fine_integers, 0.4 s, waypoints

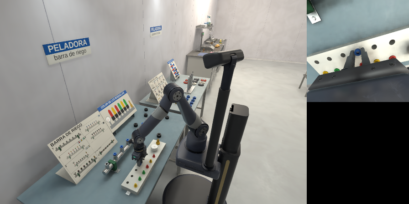R 358 314 43, 0 1 -100, 0 -100 -1, 20. Base. Camera -69 985 925, 38 -80 -47, -90 -43 -1
35812,31412,4343,-31338,2,-58,2037,0,0,0

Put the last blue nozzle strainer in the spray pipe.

35865,31363,6642,-31348,4,-39,1418,2,0,0
